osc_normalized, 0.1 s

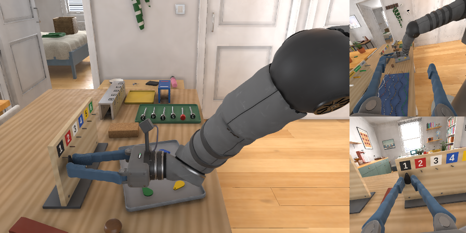R 786 -273 900, 99 11 0, 11 -99 0, 19. L 388 145 1115, 20 -96 -21, -93 -12 -35, 124. Camera 524 176 1239, 9 -90 -42, -99 -10 0

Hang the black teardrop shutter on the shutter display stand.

[0.006, -0.002, -0.001, 0.000, 0.000, 0.000, 0.78, 0.000, 0.000, 0.000, 0.000, 0.000, 0.000, -1.00]
